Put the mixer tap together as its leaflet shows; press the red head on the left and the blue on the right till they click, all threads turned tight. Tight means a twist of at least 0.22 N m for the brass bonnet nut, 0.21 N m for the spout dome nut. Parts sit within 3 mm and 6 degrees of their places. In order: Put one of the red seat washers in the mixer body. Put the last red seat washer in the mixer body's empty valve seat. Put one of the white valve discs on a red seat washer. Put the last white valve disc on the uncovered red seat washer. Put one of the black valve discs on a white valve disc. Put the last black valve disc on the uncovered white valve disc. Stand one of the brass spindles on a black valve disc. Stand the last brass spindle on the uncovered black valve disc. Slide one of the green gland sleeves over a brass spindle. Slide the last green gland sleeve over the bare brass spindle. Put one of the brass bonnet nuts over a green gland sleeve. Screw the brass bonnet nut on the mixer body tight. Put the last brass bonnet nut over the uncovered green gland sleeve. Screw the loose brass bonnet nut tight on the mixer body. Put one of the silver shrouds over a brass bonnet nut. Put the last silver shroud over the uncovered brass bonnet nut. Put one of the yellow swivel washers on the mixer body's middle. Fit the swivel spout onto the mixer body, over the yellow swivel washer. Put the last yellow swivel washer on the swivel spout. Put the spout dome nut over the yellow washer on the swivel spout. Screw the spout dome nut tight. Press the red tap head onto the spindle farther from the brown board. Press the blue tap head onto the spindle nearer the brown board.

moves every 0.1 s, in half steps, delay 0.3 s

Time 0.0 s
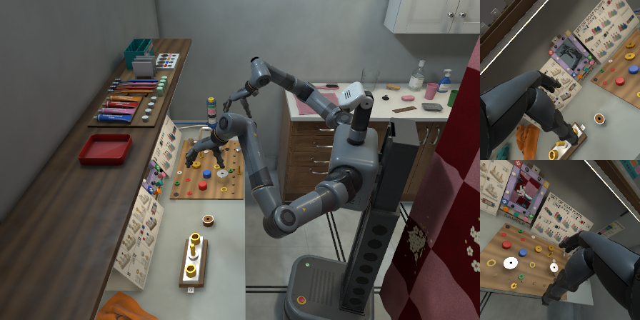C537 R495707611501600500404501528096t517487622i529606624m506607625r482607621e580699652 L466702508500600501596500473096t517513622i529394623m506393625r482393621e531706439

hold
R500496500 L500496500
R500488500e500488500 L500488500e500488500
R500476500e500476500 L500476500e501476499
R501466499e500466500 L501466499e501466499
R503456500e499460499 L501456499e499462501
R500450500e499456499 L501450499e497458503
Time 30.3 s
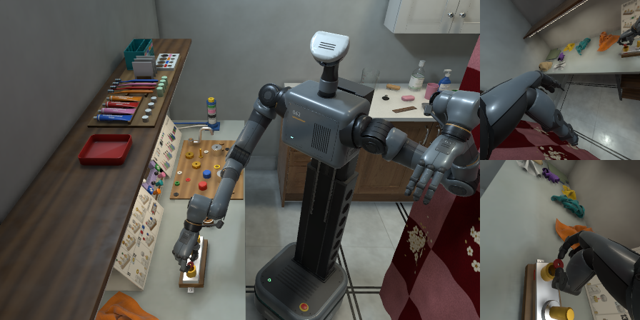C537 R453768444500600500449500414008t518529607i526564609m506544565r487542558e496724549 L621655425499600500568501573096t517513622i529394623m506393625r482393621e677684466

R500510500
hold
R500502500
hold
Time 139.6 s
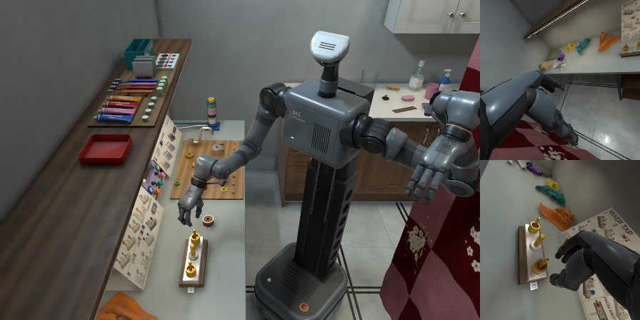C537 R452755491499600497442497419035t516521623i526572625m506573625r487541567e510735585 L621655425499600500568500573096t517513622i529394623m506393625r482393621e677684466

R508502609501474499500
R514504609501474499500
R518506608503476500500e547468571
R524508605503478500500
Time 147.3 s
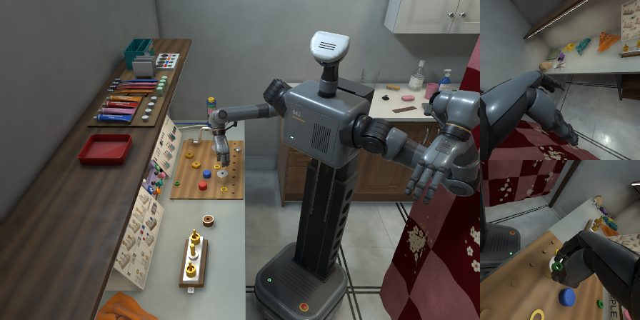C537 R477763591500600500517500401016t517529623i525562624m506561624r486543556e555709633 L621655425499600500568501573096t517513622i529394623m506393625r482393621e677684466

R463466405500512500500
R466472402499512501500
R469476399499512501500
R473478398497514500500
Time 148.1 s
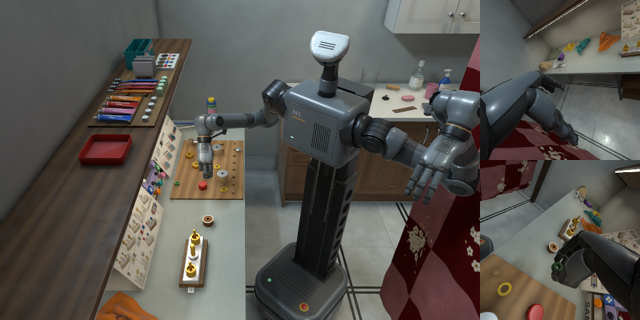C537 R462749549500600500500500400016t517529623i525562624m506561624r486543556e528721624 L621655425499600500568501573096t517513622i529394623m506393625r482393621e677684466

R489496394499516501500e450528440
R492498394497516500500e453524434
R493500392497516500500e457522430
R493504392499518501500e463520425
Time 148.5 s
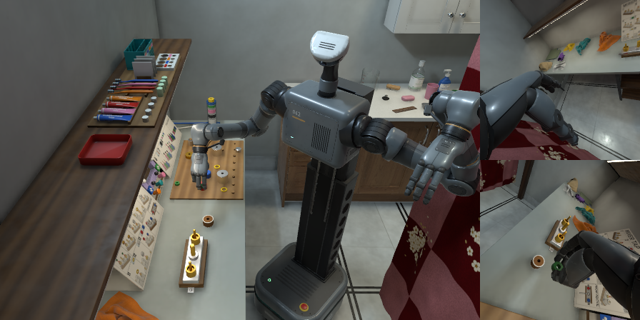C537 R459747529500600501490501401016t517529623i525562624m506561624r486543556e518726616 L621655425499600500568501573096t517513622i529394623m506393625r482393621e677684466

R494508391500518500500
R496510392500518500500
R497510394499516501500
R497512394499516501500
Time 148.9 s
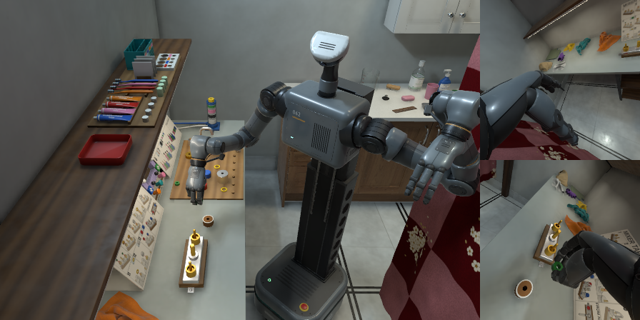C537 R458748505500600500477500403016t517529623i525562624m506561624r486543556e508730600 L621655425499600500568501573096t517513622i529394623m506393625r482393621e677684466

R496516392499518501500
R496518392499518499500
R494520394499516499500
R493522395499516501500
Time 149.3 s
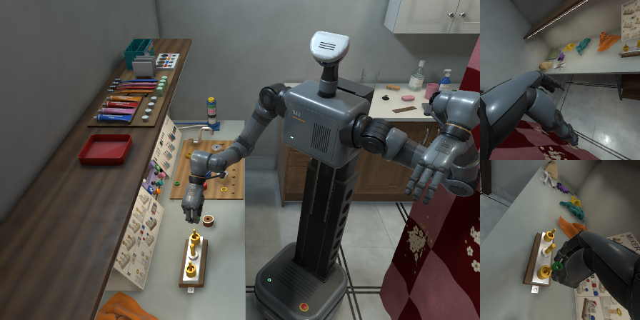C537 R457751479500600500463500407016t517529623i525562624m506561624r486543556e501732577 L621655425499600500568501573096t517513622i529394623m506393625r482393621e677684466

R491522399499514501500
R490520412500512500500
R491520428500510500500e481472446
R494518450499508501500e482476467
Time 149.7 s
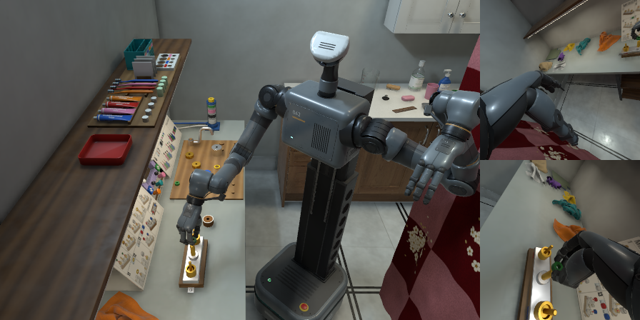C537 R456754459500600500454500411016t517529623i525562624m506561624r486543556e499730562 L621655425499600500568501573096t517513622i529394623m506393625r482393621e677684466

R495514472
R497508489499502499500
hold
hold
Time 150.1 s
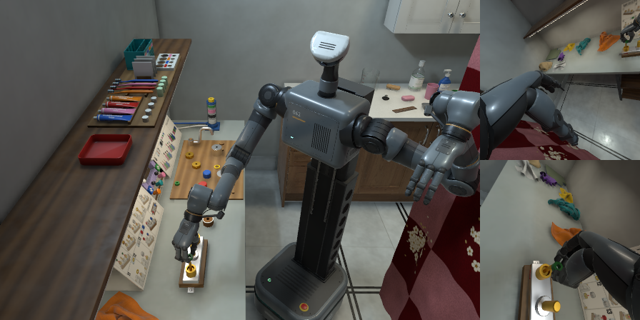C537 R454758444499600500448500415016t517529623i525562624m506561624r486543556e496724548 L621655425499600500568501573096t517513622i529394623m506393625r482393621e677684466

hold
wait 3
R501504499t500512497
R501506499
R501506499
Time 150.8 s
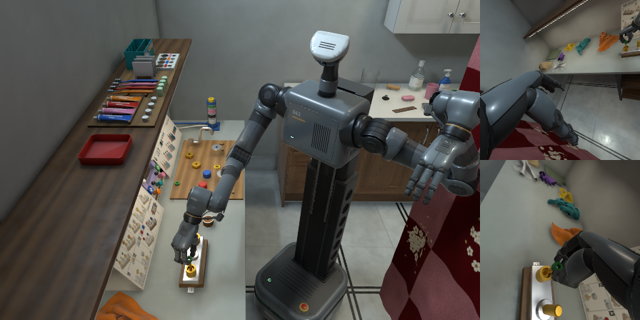C537 R453758444500600500448500415016t517529623i525562624m506561624r486543556e496724548 L621655425499600500568501573096t517513622i529394623m506393625r482393621e677684466

R500506500
R500508500
R501512501
R501522501
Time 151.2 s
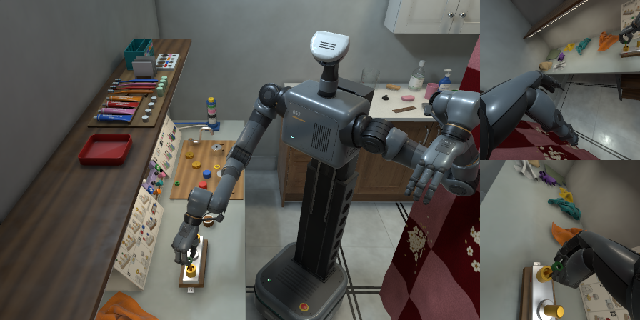C537 R454759444500600500448500415016t516529623i525562624m506562624r486543556e497724548 L621655425499600500568501573096t517513622i529394623m506393625r482393621e677684466

R499532501
R500534500e496502507
R500532500e493500507
R497524500
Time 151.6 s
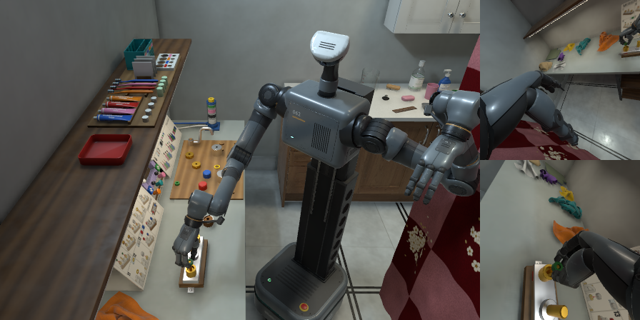C537 R454763444500600500447500415016t516529623i525562624m506562624r486543556e497724548 L621655425499600500568501573096t517513622i529394623m506393625r482393621e677684466

R500516500
hold
hold
R500504500
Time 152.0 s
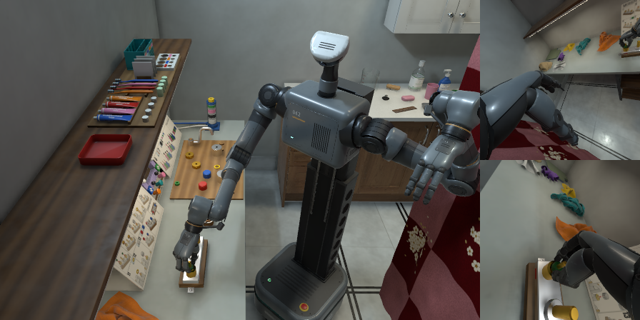C537 R454769444500600500448500415016t516529623i525562624m506561624r486543556e497725549 L621655425499600500568501573096t517513622i529394623m506393625r482393621e677684466

hold
hold
hold
Rt502512497
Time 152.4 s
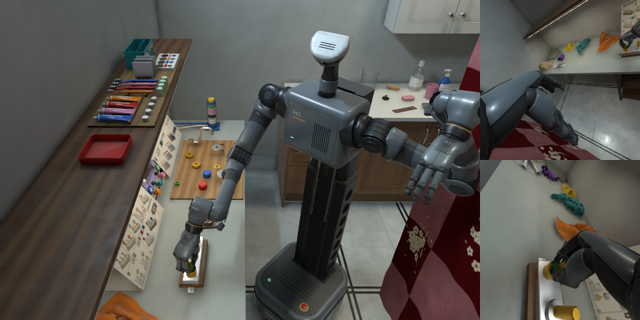C537 R454769444500600500448500415016t516529623i525562624m506561624r486543556e497725549 L621655426499600500568501573096t517513622i529394623m506393625r482393621e677684466

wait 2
Rt501506499i500497499m500497499
Rt499500500i500499500m500500501
Rt500499500i500501500m500501500
Rt500499500i500502500m500502500
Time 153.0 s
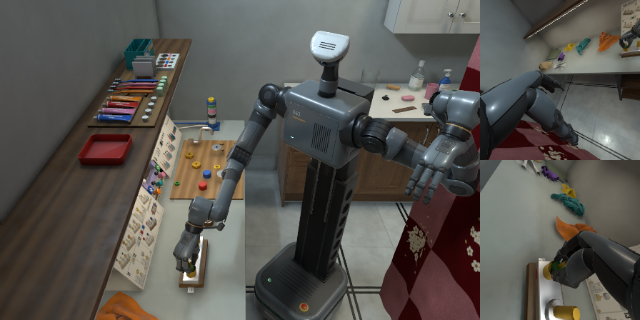C537 R454769444500600500448500415016t516528623i525562624m506561624r486543556e497725549 L621655426499600500568501573096t517513622i529394623m506393625r482393621e677684466

Rt500499500i500503500m500503500
Rt500498499i500504500m500504500
Rt501494499i501510500m500510500r500498504
Rt501495500m500512501r500497506
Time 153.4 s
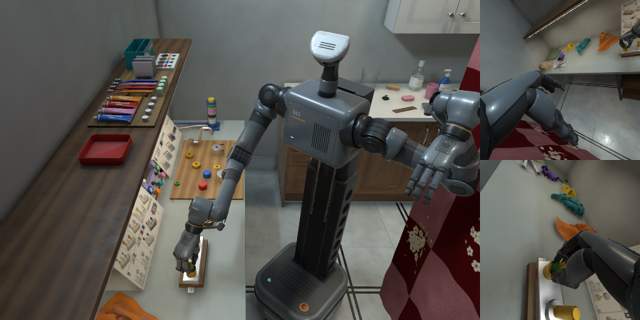C537 R454769444500600500448500415020t516526624i525563624m506563624r486543556e497725549 L621655426499600500568501573096t517513622i529394623m506393625r482393621e677684466

R500500500t501497501m500512501r500498507
Ri500501501m500503501r500499506
Rm500498500
Rt500501500
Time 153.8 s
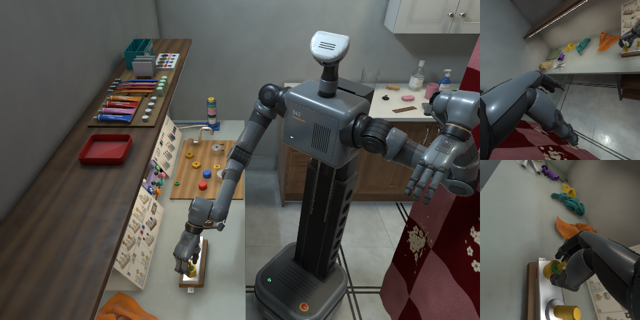C537 R454770444500600500448500415036t516521623i526572624m506574624r487540562e497725549 L621655425499600500568501573096t517513622i529394623m506393625r482393621e677684466

Rr500500501
Rr500500501
hold
R500492500t500499500i500501500
R499476501
R497458508500504500500
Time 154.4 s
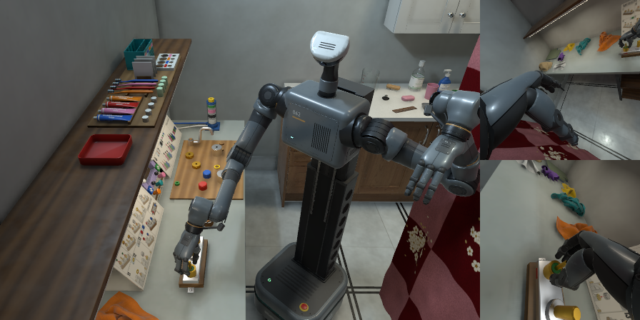C537 R454770444500600500448500415034t517521624i526572625m506572625r487540566e497725549 L621655425499600500568501573096t517513622i529394623m506393625r482393621e677684466

R495442521500508500500
R491444542500518500500
R484458566500528500500
R480472583501534499500
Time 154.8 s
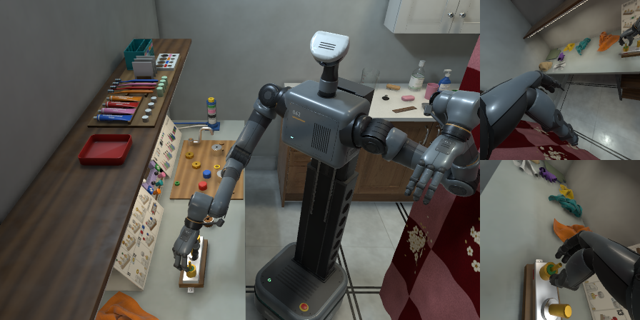C537 R453761446500600500445500416035t516521624i526573625m506572625r487540567e496725550 L621655425499600500568501573096t517513622i529394623m506393625r482393621e677684466

R479476587501538499500
R479480587500538500500
R480482586500536500500
R480484586501536499500
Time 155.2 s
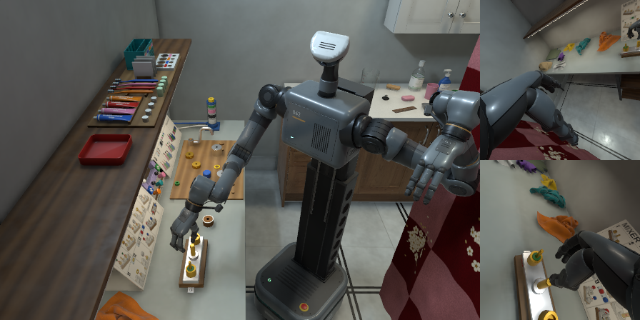C537 R449754462500600500427500432035t516521624i526573625m506572625r487540567e498729560 L621655425499600500568501573096t517513622i529394623m506393625r482393621e677684466

R480486586503538500500
R480488586503538500500
R480490586501536499500
R480490586501536499500e514506534
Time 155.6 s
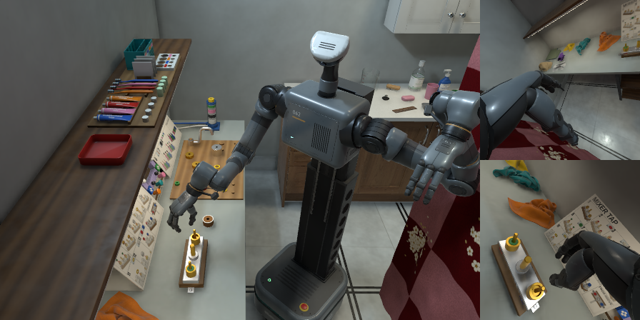C537 R446750478500600499413500451035t516521624i526573625m506572625r487540567e502732567 L621655425499600500568501573096t517513622i529394623m506393625r482393621e677684466

R480492586500538500500e512504533
R478492586501538501500
R480494586501536499500
R480496586501536499500
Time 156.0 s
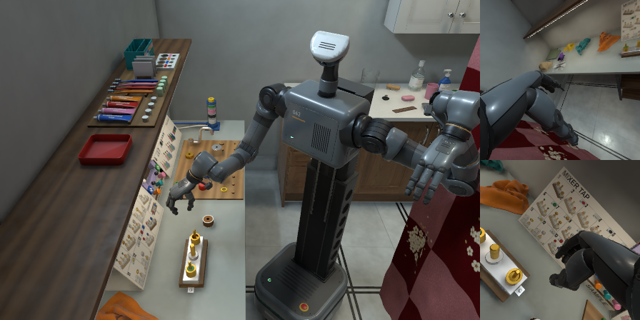C537 R441747499500600499402500480035t516521624i526573625m506572625r487540567e507734576 L621655425499600500568501573096t517513622i529394623m506393625r482393621e677684466

R480498586503538500500
R480498583503536500500
R480500583500536500500
R480502586500536500500
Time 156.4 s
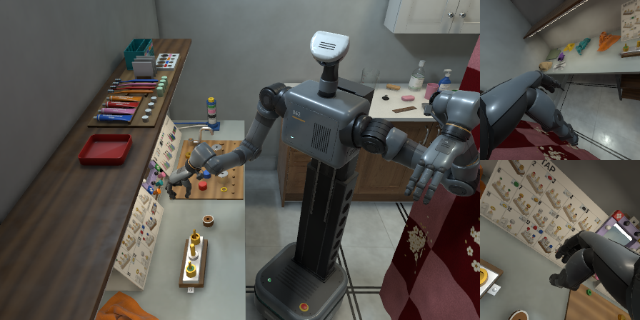C537 R436746518500600500400500508035t516521624i526573625m506572625r487540567e510736581 L621655425499600500568501573096t517513622i529394623m506393625r482393621e677684466

R480506586501536499500e510500521
R480508586501538499500e508500520
R479512585501538501500e508500517
R480516583501536501500
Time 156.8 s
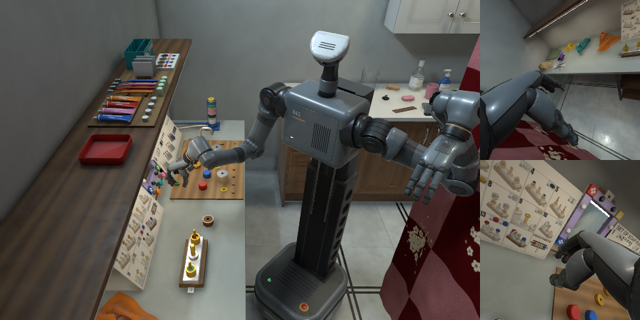C537 R432747536501600499406501534035t516521624i526573625m506572625r487540567e514736585 L621655425499600500568501573096t517513622i529394623m506393625r482393621e677684466

R482520585501536499500
R480526586501536499500
R480536586501536501500
R482548582501536501500
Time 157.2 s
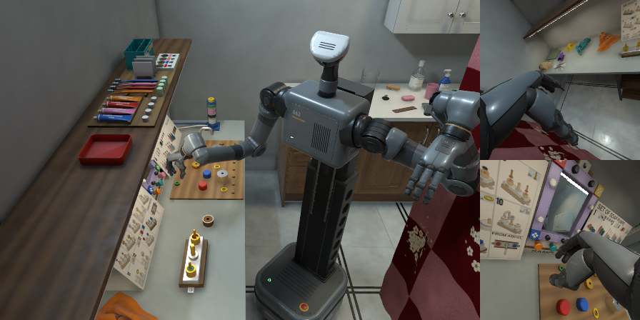C537 R428749552500600499417500556035t516521624i526573625m506572625r487540567e515736588 L621655425499600500568501573096t517513622i529394623m506393625r482393621e677684466

R482562576500534500500
R485572565500528500500e507500510
R489576547501520501500e507500510
R494568525501512501500
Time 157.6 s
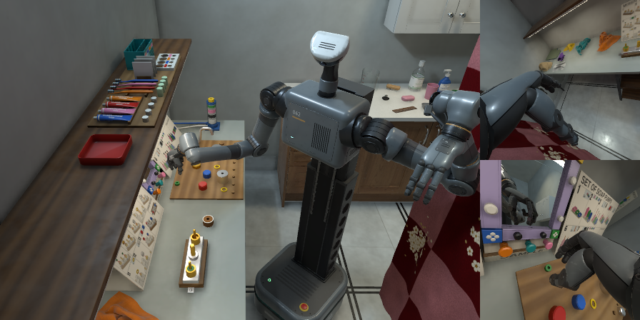C537 R424758570500600500435501576035t516521624i526573625m506572625r487540567e517736590 L621655425499600500568501573096t517513622i529394623m506393625r482393621e677684466

R497554511
R500532503
R500514500500500500500
hold
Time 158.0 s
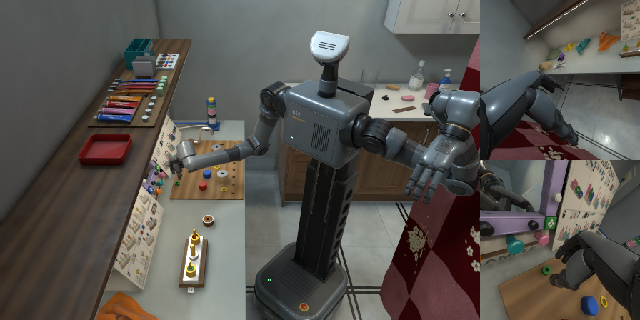C537 R421775579500600500446500584035t516521624i526573625m506572625r487540567e519737591 L621655426499600500568501573096t517513622i529394623m506393625r482393621e677684466

hold
hold
hold
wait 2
R499506499
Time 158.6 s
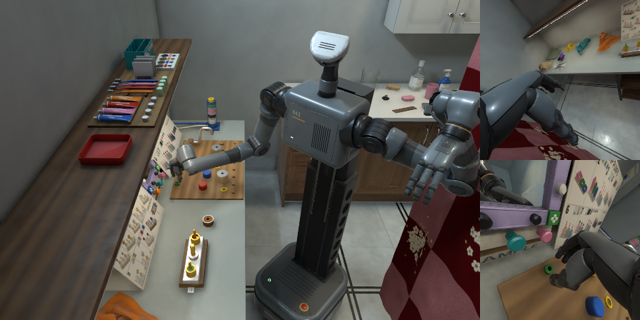C537 R421776579500600500446500584035t516521624i526573625m506572625r487540567e519737590 L621655425499600500568501573096t517513622i529394623m506393625r482393621e677684466

R496514499
R496522499
R496528499
R499528499
R499524499
R501518499
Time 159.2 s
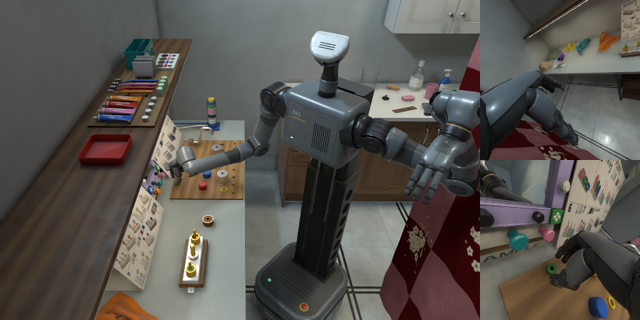C537 R421779579500600500446500584035t516521624i526573625m506572625r487540567e519737590 L621655425499600500568501573096t517513622i529394623m506393625r482393621e677684466

R500512500
R500506500
hold
R500502500
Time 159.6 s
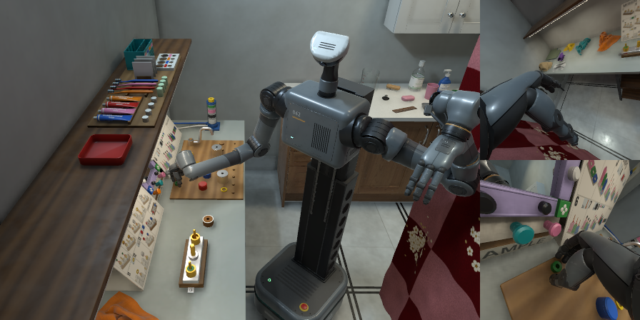C537 R421785579500600500446500584035t516521624i526573625m506572625r487540567e519737589 L621655425499600500568501573096t517513622i529394623m506393625r482393621e677684466

hold
Rt500503500i500496500m500497500
R500500500t500506500i499494500m500495500
Rm500495500
R500500500t500505500i499493500m500495500
Rt500504500i499494500m500495500
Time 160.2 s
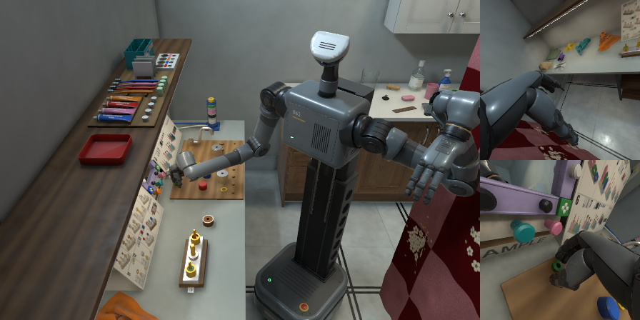C537 R421785579500600500446500584030t517523624i526570625m506570625r487540567e519737589 L621655425499600500568501573096t517513622i529394623m506393625r482393621e677684466

Rt500504500i499493500m500495500
Rt501500500i500497499m500495500
R500500500i500498499m500495500
Rm500495500
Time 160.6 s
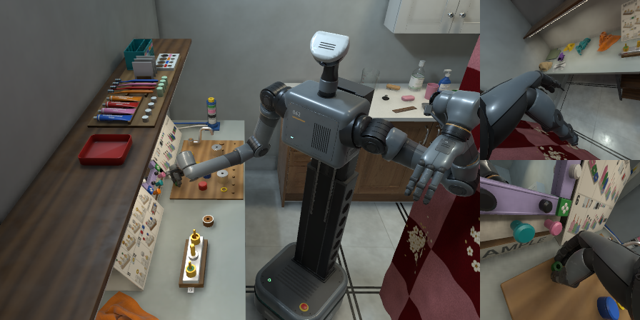C537 R421785579500600500446500584019t516528624i525564626m506564625r487540567e519737589 L621655425499600500568501573096t517513622i529394623m506393625r482393621e677684466

Rt500506499i500496500m500500499
Rt500512498i500494499m500499499r500500498
Rt500513497m500498498r500500497
Ri500494498m500496498
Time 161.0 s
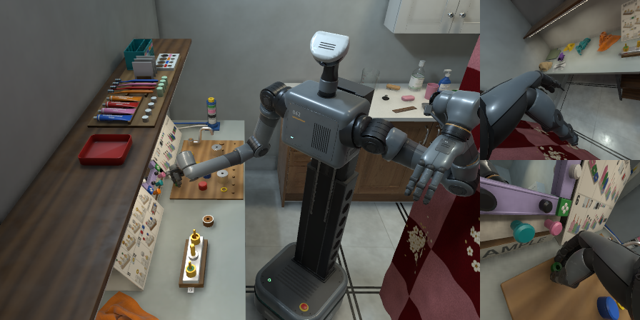C537 R421785579500600500446500584018t517526624i525562625m506560625r487540567e519737589 L621655425499600500568501573096t517513622i529394623m506393625r482393621e677684466

Rt501510497r500500497
Rr500500497
Ri499493498r500500497
hold
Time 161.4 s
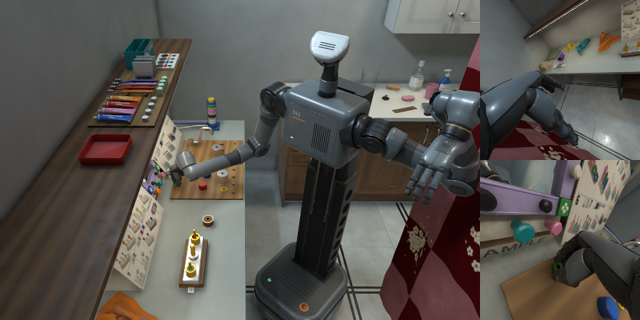C537 R421785579500600500446500584016t516529624i525562625m506561624r487540564e519737589 L621655425499600500568501573096t517513622i529394623m506393625r482393621e677684466

R500498500t501511498r500500497
R500490500
R501480499500498500500t501512497m500495498r500501497
R504474487500492500500
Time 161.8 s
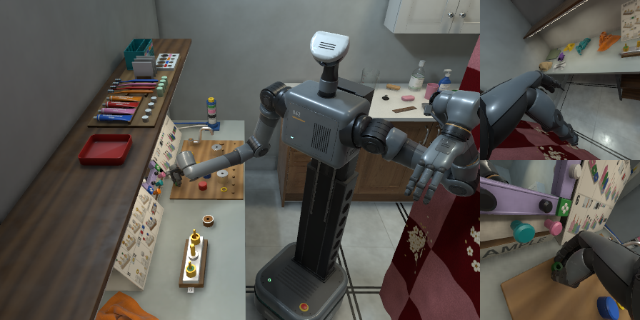C537 R421785579500600500446500584016t516528623i525562625m506561624r487540560e519737589 L621655425499600500568501573096t517513622i529394623m506393625r482393621e677684466

R510472470500484500500r500501499
R516474454500476500500i499492497r500501499
R518476444500470500500t502512497r500502499e513498513
R521478438500466500500
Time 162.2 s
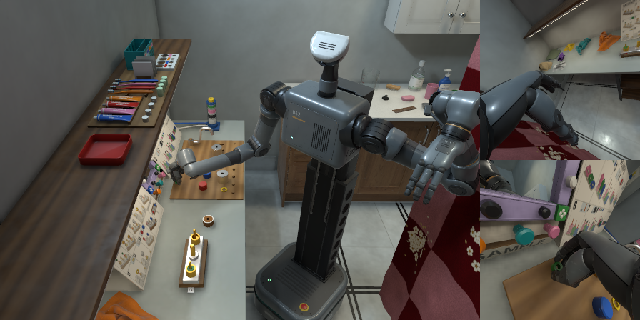C537 R421780577500600500443500582016t516529624i525562625m506561624r487541557e520737590 L621655425499600500568501573096t517513622i529394623m506393625r482393621e677684466

R522478434500464500500t502514497
R522480431500462500500t502514496
R521482432500462500500
R522482434500462500500
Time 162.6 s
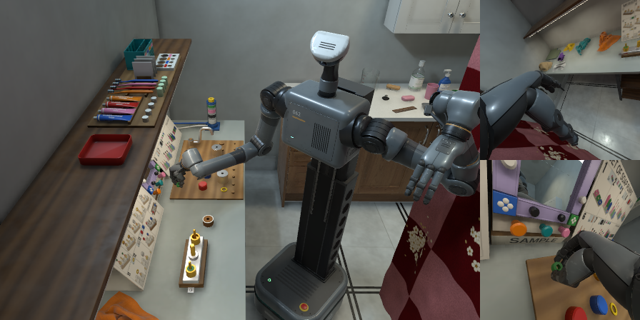C537 R426775563500600500423500564016t517529624i525562625m506561624r486543556e523737592 L621655425499600500568501573096t517513622i529394623m506393625r482393621e677684466

R522482434499464499500
R521484432499464499500
R522484431500462500500e491498508
R524484432499462501500
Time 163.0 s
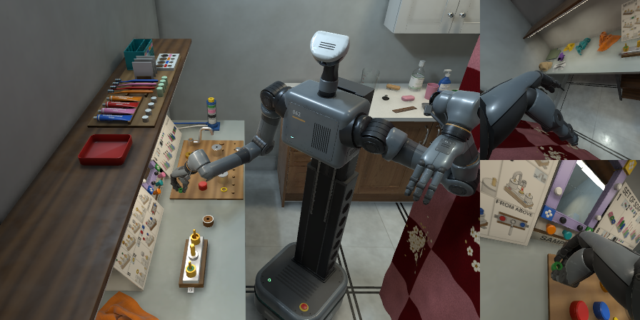C537 R431771548500600500408500540016t517529624i525562625m506561624r486543556e524737593 L621655425499600500568501573096t517513622i529394623m506393625r482393621e677684466

R522484434497464500500
R521484432499464499500
R521484432500462500500
R522484431500462500500
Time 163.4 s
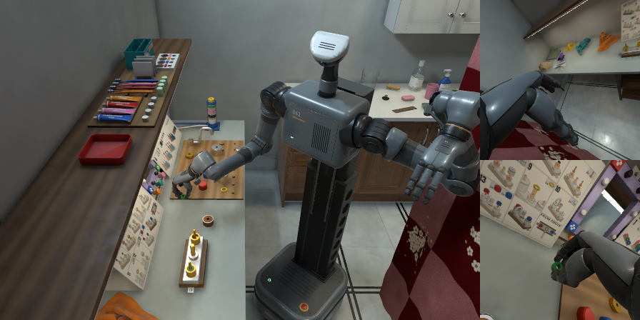C537 R436768535500600500401500516016t517529624i525562625m506561624r486543556e523736594 L621655425499600500568501573096t517513622i529394623m506393625r482393621e677684466

R524484432499464499500
R522484434499464499500
R522486434500462500500e472494494
R522486431499462501500
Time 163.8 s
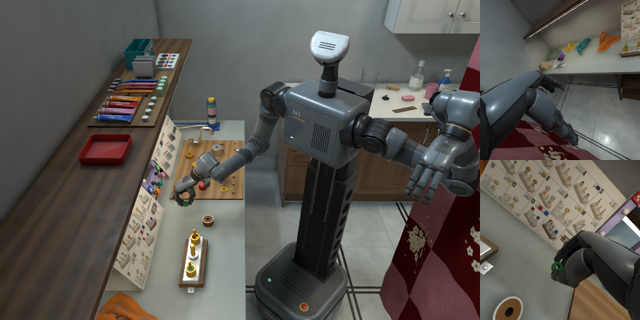C537 R441764520500600501401500488016t517529624i525562625m506561624r486543556e520736592 L621655425499600500568501573096t517513622i529394623m506393625r482393621e677684466

R521488432497464500500
R521488432499464499500
R522488434500464500500
R522488434500462500500t501513497
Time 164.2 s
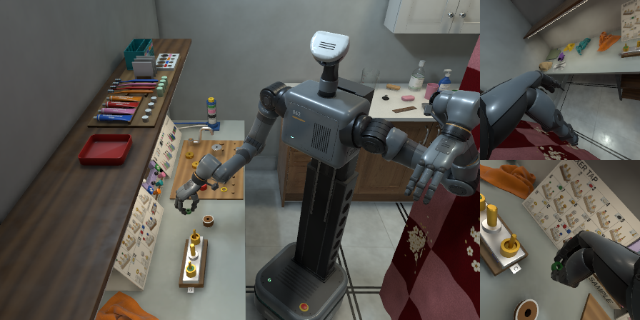C537 R446761504500600500409500458016t517529624i525562625m506561624r486543556e513735589 L621655425499600500568501573096t517513622i529394623m506393625r482393621e677684466

R521488435499464499500
R519490442499468499500
R516494454500474500500
R513498468499482501500
